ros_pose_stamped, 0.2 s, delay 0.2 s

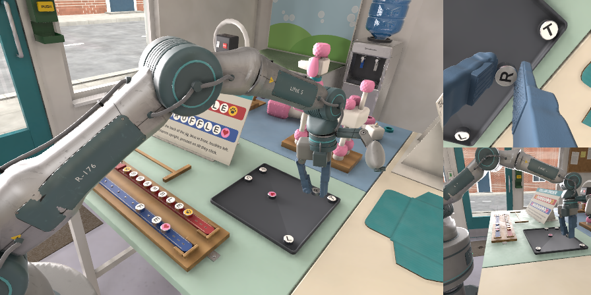R 710 -240 884, 5 -16 -98, 31 -93 17, 22. Base. Camera 44 -446 1370, 66 56 -50, 66 -75 4
pose: {position: {x: 0.7096, y: -0.2396, z: 0.8840}, orientation: {x: 0.983, y: 0.160, z: 0.013, w: 0.086}}
gripper: {position: 0.0222}
base: {forward: 0.0000, left: 0.0000, turn_left: 0.000}

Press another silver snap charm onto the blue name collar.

pose: {position: {x: 0.6527, y: -0.1758, z: 0.8899}, orientation: {x: 0.899, y: 0.430, z: 0.037, w: 0.079}}
gripper: {position: 0.0125}
base: {forward: 0.0000, left: 0.0001, turn_left: 0.000}
